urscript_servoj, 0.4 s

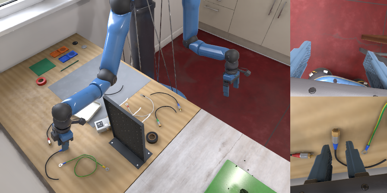R joints 58 31 81 -10 -98 19, 357 -728 807, -1 -29 -96, 98 17 -7, 27. L joints 3 1 110 1 -92 -172, 502 236 730, 31 1 -95, 18 -98 5, 94. Torso joints 563. Base. Camera 979 -639 1700, -56 33 -76, 53 85 -3
servoj([1.0125, 0.5465, 1.4063, -0.1662, -1.7079, 0.3310]) # right
rq_move(181) # right
servoj([0.0542, 0.0151, 1.9143, 0.0094, -1.6105, -3.0088]) # left
rq_move(0) # left
set_torso([0.563])
set_base([0.000, 0.000, 0.0000])

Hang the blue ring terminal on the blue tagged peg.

servoj([1.0100, 0.6338, 1.3052, -0.1229, -1.7534, -0.3422]) # right
rq_move(180) # right
set_base([0.000, 0.000, 0.0001])
